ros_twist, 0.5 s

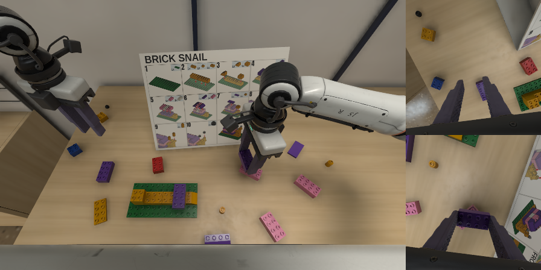R 380 -129 72, 0 -1 -100, 98 19 0, 62. L 443 310 132, 0 -1 -100, -24 -97 1, 39. Base. Head 0 54. Camera 143 0 522, 58 0 -81, 0 -100 0

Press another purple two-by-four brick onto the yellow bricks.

right_twist: {linear: {x: -0.093, y: 0.224, z: 0.016}, angular: {x: 0.00, y: -0.01, z: -0.21}}
right_gripper: {position: 0.053}
left_twist: {linear: {x: 0.011, y: 0.016, z: -0.006}, angular: {x: 0.00, y: 0.01, z: -0.01}}
left_gripper: {position: 0.040}
cmd_vel: {linear: {x: 0.000, y: 0.000}, angular: {z: 0.000}}
head: {pan: 0.00, tilt: 0.00}
